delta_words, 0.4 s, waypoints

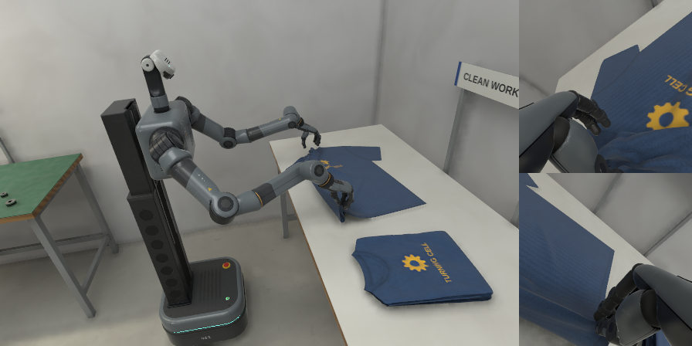R 250 769 1010, 8 100 1, 99 -8 14, 0, tips 15 38 123, 24 50 125, 6 51 124, -13 48 121. L 205 770 1569, 1 100 0, -95 1 -31, 58, tips 17 -10 123, 27 -84 125, 6 -84 124, -16 -84 121. Base. Camera 1655, -5 51 86, 99 11 0

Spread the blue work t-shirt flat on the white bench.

R right 0t506534482i498479489m500490494r500500500 L left 25 down 3 near 17 ccw 8t500500500i500500499m500500500r500500500 B500500500
